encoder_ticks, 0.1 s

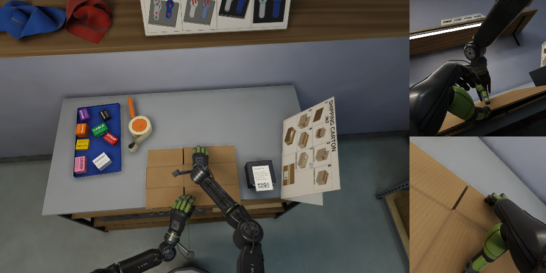R joints 68 15 -78 49 42 -53 48, 688 -129 7, 2 -1 -100, 100 -5 2, 96, tips 15 -37 105, 21 130 107, 4 132 108, -12 131 104, -31 125 83. L joints 34 16 -83 84 -86 -52 135, 500 -93 54, 76 -55 -35, -41 2 -91, 50, tips 16 -12 125, 21 -77 125, 4 -78 125, -12 -78 122, -28 -80 109. Torso joints 457. Base. Camera 244 -113 1237, 44 -5 -90, -9 -100 1
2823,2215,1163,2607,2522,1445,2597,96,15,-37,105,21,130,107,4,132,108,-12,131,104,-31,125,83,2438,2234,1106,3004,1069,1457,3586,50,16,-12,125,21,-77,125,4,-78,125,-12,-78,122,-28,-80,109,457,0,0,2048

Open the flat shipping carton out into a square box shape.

2817,2203,1163,2579,2541,1448,2577,96,16,-35,108,21,130,107,5,125,112,-12,131,104,-31,125,83,2453,2239,1128,3033,1102,1479,3549,39,14,-17,124,21,-77,125,4,-78,125,-12,-78,122,-28,-81,109,456,0,0,2048
